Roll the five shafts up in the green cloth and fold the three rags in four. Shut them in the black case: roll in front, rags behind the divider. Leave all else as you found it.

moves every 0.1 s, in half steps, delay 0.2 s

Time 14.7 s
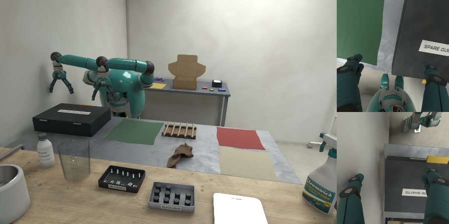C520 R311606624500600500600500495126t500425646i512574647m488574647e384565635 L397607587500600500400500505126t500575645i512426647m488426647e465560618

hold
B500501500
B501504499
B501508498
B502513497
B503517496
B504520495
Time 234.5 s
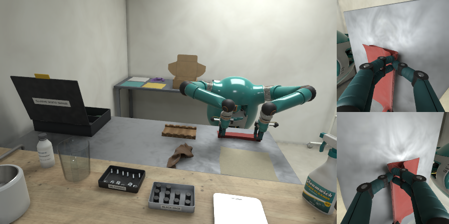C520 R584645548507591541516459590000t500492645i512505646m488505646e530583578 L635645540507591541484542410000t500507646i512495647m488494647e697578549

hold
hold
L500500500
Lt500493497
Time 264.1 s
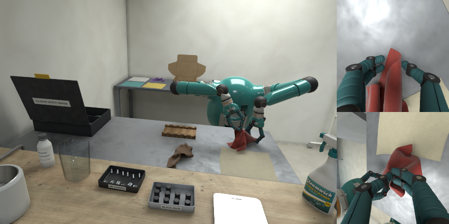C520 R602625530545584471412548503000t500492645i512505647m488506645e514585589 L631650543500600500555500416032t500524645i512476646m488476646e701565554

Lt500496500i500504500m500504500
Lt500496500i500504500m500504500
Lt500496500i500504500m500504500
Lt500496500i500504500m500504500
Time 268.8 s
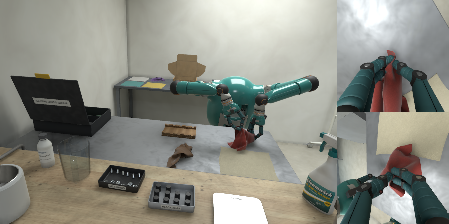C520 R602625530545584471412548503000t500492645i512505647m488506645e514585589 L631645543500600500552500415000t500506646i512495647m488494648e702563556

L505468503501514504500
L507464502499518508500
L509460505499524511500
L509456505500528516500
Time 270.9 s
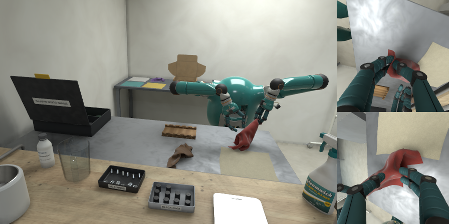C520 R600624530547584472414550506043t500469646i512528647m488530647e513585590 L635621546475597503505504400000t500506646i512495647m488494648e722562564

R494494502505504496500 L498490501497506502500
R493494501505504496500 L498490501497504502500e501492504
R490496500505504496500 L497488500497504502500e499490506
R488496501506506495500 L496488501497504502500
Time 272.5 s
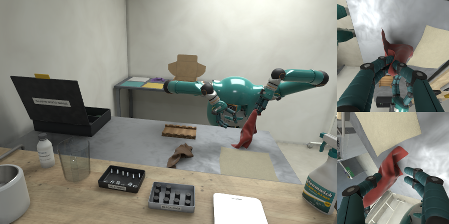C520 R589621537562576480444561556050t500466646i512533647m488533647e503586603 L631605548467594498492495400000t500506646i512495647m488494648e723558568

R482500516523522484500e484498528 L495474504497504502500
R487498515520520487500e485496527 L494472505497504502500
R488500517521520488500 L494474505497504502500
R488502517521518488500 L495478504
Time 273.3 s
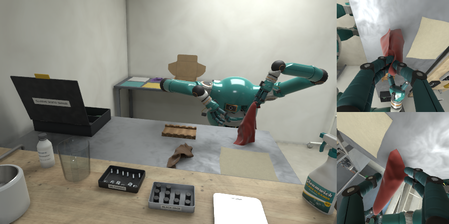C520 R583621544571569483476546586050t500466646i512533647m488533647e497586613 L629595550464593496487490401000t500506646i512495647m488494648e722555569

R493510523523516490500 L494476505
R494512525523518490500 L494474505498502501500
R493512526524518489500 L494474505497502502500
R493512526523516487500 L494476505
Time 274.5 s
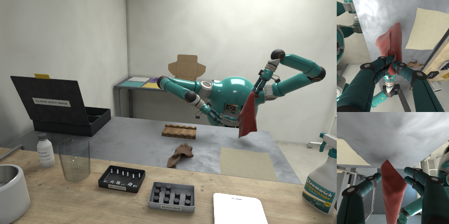C520 R580627559580558486515503599050t500466646i512533647m488533647e492586629 L625580552461592494483487402000t500506646i512495647m488494648e717551569

hold
hold
hold
hold
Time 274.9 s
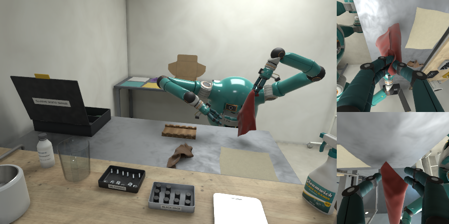C520 R580628560581557486517500599050t500466646i512533647m488533647e491586630 L625579553461592494483487402000t500506646i512495647m488494648e717551569

hold
hold
hold
hold
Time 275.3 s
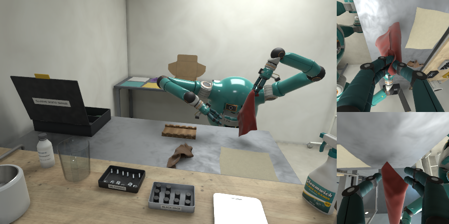C520 R580628560581557486517500599050t500466646i512533647m488533647e491586630 L625579553461592494483487402000t500506646i512495647m488494648e717551569

hold
hold
hold
hold
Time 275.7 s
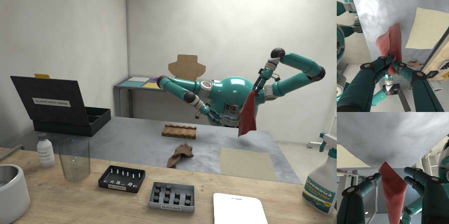C520 R580628560581557486517500599050t500466646i512533647m488533647e491586630 L625579553461592494483487402000t500506646i512495647m488494648e717551569

hold
hold
hold
hold
hold
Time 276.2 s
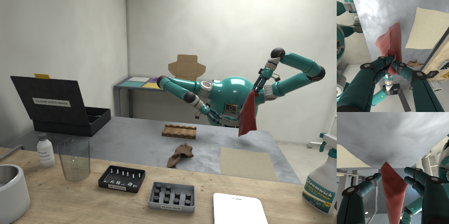C520 R580628560581557486517500599050t500466646i512533647m488533647e491586630 L625579553461592494483487402000t500506646i512495647m488494648e717551569

hold
hold
hold
L500498500496510498500
R500498500500500497500 L500496500492518496500
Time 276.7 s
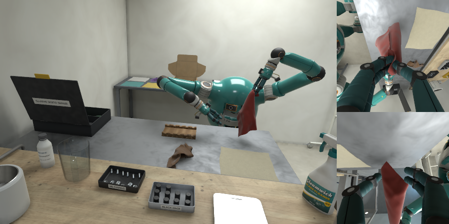C520 R580628560581557486517500599050t500466646i512533647m488533647e491586630 L625579553461592494483487402000t500506646i512495647m488494648e717551569

R500496500499500496500 L498494501489524496500
R498496501499500496500 L498494501488526494500
R498496501499500496500 L500492500487530493500
R500496500499500496500 L500492500487532493500
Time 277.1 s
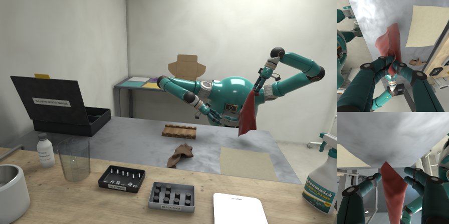C520 R580627560582556486517500599050t500466646i512533647m488533647e491586630 L625578553463593494469481407000t500506646i512495647m488494648e715551568

R500494500498500494500 L499492498488530491500
R500494500498500494500 L500494500488530491500
R500496500499500496500 L498494501487532493500
R500496500499500496500 L500496500488530494500
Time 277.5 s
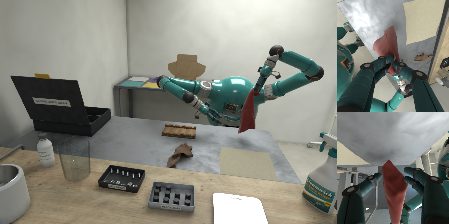C520 R580626560584552486517500599050t500466646i512533647m488533647e491586631 L625576552467594493448475418000t500506646i512495647m488494648e713551567

R500496500501500494500 L500498500489528493500e493494501
R500496500 L500498500489528493500
R500496500499500496500 L498498501491530495500
L500500500491530495500
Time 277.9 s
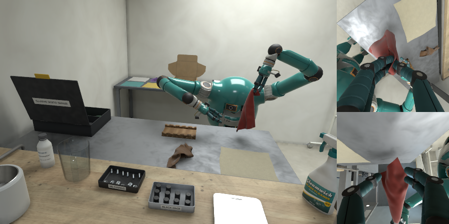C520 R580625560586550486517500599050t500466646i512533647m488533647e491586632 L625576553470595492430472434000t500506646i512495647m488494648e711550567

R499498498499500496500 L500500500489530493500
R500496500 L500498500491530492500
R500496500499500496500 L499498498491530492500
R500496500 L499498498492530493500
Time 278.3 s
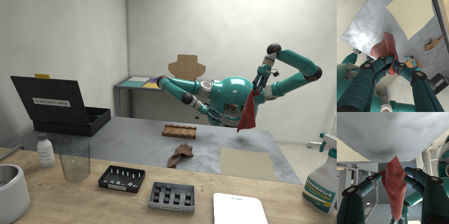C520 R580624560587547485517500599050t500466646i512533647m488533647e491586632 L625576553472596492416471454000t500506646i512495647m488494648e709551565

R500498500499502496500 L500500500492530493500
R500496500 L500500500492530493500
R498496501500500497500 L498500501492528493500
R500496500499498496500 L500500500492528493500
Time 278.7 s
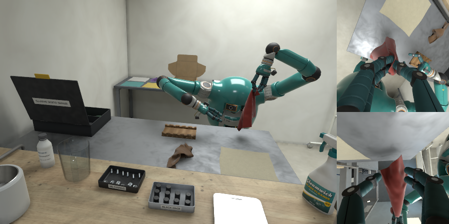C520 R580624560588544484518500598050t500466646i512533647m488533647e491586633 L625575553475597492407474476000t500506646i512495647m488494648e707551564

R500498500499500496500 L500500500493530495500
R500498500499500496500 L500498500495530494500
R500496500 L500500500495530494500
R500496500500500497500 L500500500495530494500e493500498
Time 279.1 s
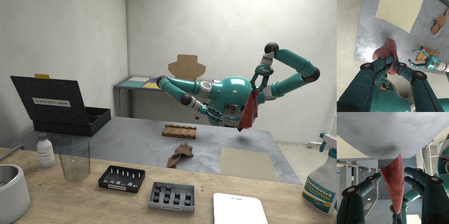C520 R580623560589542484517500598050t500466646i512533647m488533647e491587633 L625575553477597492403477498000t500506646i512495647m488494647e705552563

R500496500499500496500 L499500498495530494500
R498498501499500496500 L498500501495530494500
R498498501499500496500 L498500501495530494500
R500496500 L500500500495530494500
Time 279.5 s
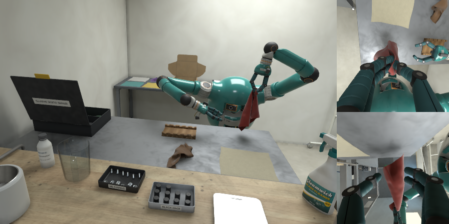C520 R580622560591539484517500599050t500466646i512533647m488533647e490587633 L625575553480598493404482521000t500506646i512495647m488494647e703552562

R500496500500500497500 L500500500495532494500
R500496500499500496500 L500500500495532494500
R499498498499500496500 L500500500495530494500
R500498500 L500500500495530494500
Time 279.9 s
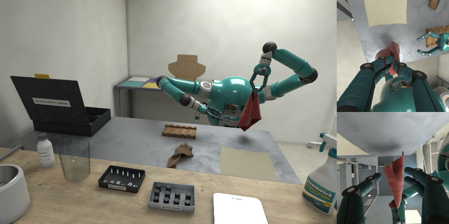C520 R580621560591537484517500599050t500466646i512533647m488533647e490587634 L625575553483598494411488544000t500506646i512495647m488494647e700553561

R500496500500500497500 L499500498495530494500e493496501
R500496500499500496500 L499500498495530494500e498490507
R500496500499500496500 L498500501496530495500e499488508
R500496500499500496500 L500500500498532494500
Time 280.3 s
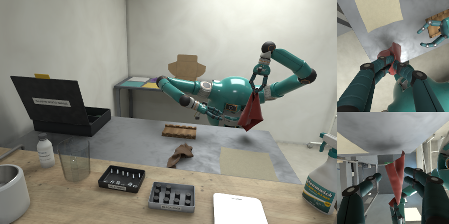C520 R580620560592535484517500599050t500466646i512533647m488533647e490587634 L625575552486599493423493563000t500506646i512495647m488494647e699552561

R502496499499500496500 L500498500498532494500
R502498499499500496500 L500500500498534494500
R503496500499500496500 L500500500496536495500e498494504
R503496500499500496500 L500500500496536495500e500486510
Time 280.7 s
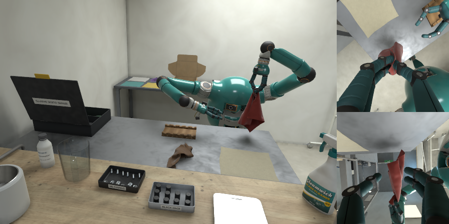C520 R580620560593532484517500599050t500466646i512533647m488533647e490588634 L625575553489599494439498580000t500506646i512495647m488494647e697552561

R503496500499500496500 L500498500498534494500
R503496500499500496500 L500500500499534496500
L499500498499532496500
R503498500500500497500 L500500500499530496500e495492504
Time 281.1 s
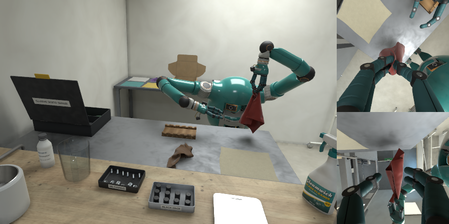C520 R581619560594529484517500599050t500466646i512533647m488533647e490588634 L625575553492600495463501593000t500506646i512495647m488494647e696551561

R502496499500500497500 L498500501499524496500e499484511
R502498499500500497500 L500500500498520497500
L500500500499512498500
R500500500499500498500 L500500500
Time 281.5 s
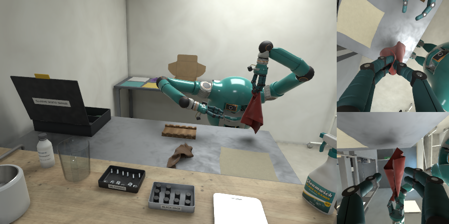C520 R581618560595527484517500599050t500466646i512533647m488533647e490588634 L625575553493600496481503598000t500506646i512495647m488494647e696550562

hold
hold
hold
hold
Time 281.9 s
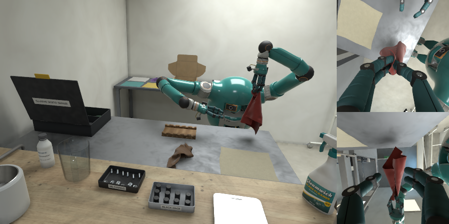C520 R581618560595526483517500599050t500466646i512533647m488533647e490588634 L625575553494600496486503599000t500506646i512495647m488494647e695550562

hold
hold
hold
hold
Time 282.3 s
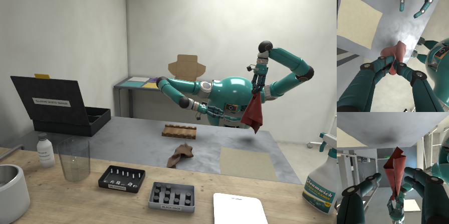C520 R581618560595526483517500599050t500466646i512533647m488533647e490588634 L625575553494600496486503599000t500506646i512495647m488494647e695550562

hold
hold
hold
hold
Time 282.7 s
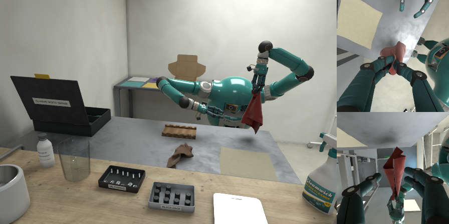C520 R581618560595526483517500599050t500466646i512533647m488533647e490588634 L625575553494600496486503599000t500506646i512495647m488494647e695550562

hold
hold
hold
hold
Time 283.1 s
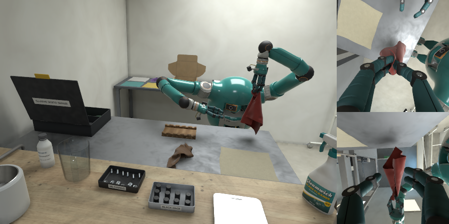C520 R581618560595526483517500599050t500466646i512533647m488533647e490588634 L625575553494600496486503599000t500506646i512495647m488494647e695550562

hold
hold
hold
hold
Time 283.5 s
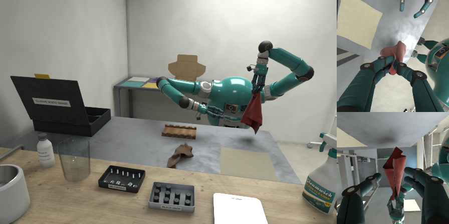C520 R581618560595526483517500599050t500466646i512533647m488533647e490588634 L625575553494600496486503599000t500506646i512495647m488494647e695550562

hold
hold
L500500500500502500500
R504500502 L500500500499508498500
R508502504 L500500500499516498500
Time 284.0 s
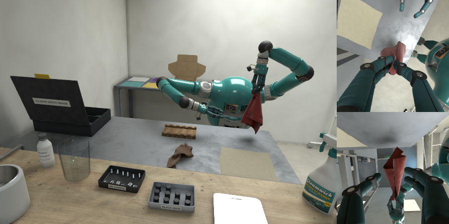C520 R581618560595526483517500599050t500466646i512533647m488533647e490588634 L625575553494600496486503599000t500506646i512495647m488494647e695550562

R508504504500500497500 L500500500499520498500
R510504503499500496500 L500500500499524498500
R511504504499500496500 L500500500499526498500
R512504506 L500500500499528498500e500500500
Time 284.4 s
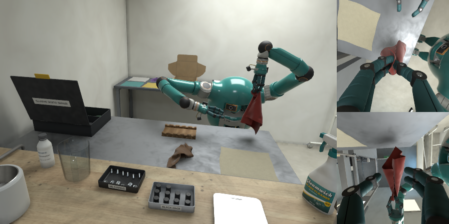C520 R582619561596524483517500599050t500466646i512533647m488533647e490589633 L625575553494600496498504600000t500506646i512495647m488494647e695551561

R512506506500500497500 L500500500499530498500e505492506
R512506506499500496500 L500498500499530498500e505488509
R512506506499500496500 L500500500497530500500
R512504506499500496500 L500500500497530500500
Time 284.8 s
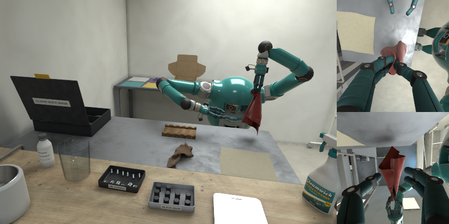C520 R585619562596522483517500599050t500466646i512533647m488533647e490590633 L625575553494600496519505598000t500506646i512495647m488494647e695550562

R512504506499500496500 L500500500499528498500
R513506507499500496500 L500500500499528498500
R513506507 L500500500499528498500
R514504505499500496500 L500500500499528498500e502494506
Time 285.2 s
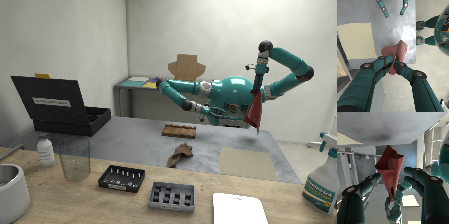C520 R588621563597519483517500599050t500466646i512533647m488533647e490592632 L625575553494600496540506591000t500506646i512495647m488494647e695551561

R514504505 L500500500499528498500e506486511
R513504507499500496500 L500498500497528500500
R515504506 L500500500497530500500
R515506506499500496500 L500502500499530498500
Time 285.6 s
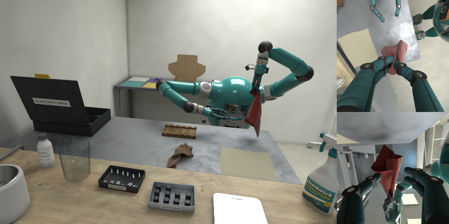C520 R591621564597516483517500599050t500466646i512533647m488533647e490593631 L625575553494600496558507581000t500506646i512495647m488494647e695550562

R516506508499500496500 L500500500499530498500
R516506508499500496500 L500500500499530498500
R515504506499500496500 L500500500499530498500e499502498
R515504506 L500500500499528498500
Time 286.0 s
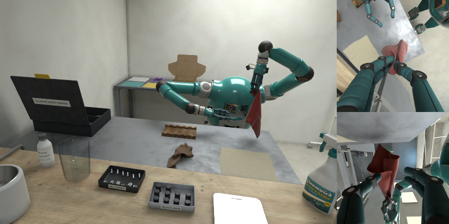C520 R594623566598513483517500599050t500466646i512533647m488533647e490596630 L625575553494600496575507566000t500506646i512495647m488494647e695552561

R515504506500500497500 L500500500499526498500
R512504506500500497500 L500500500499526498500
R510504503500500497500e499504496 L500500500497522500500
R510502503500500497500e501504494 L500500500497516500500
